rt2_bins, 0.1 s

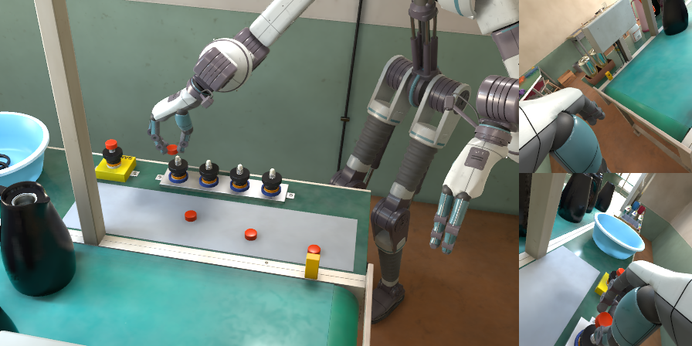R 708 -191 124, 1 1 -100, 69 -73 0, 23, tips 21 36 153, 34 77 155, 9 80 155. L 516 522 251, 0 0 -100, -94 -34 0, 119, tips 21 14 152, 30 -130 154, 6 -130 154. Base. Camera 1368 933 992, -53 -61 -59, -77 64 3

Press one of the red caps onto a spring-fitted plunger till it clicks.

0 126 128 126 128 128 128 238 128 128 128 128 128 128 128 128 128 128 128 128 128 128 128 0 128 128 128 128 128 128 128 128 128 128 128 128
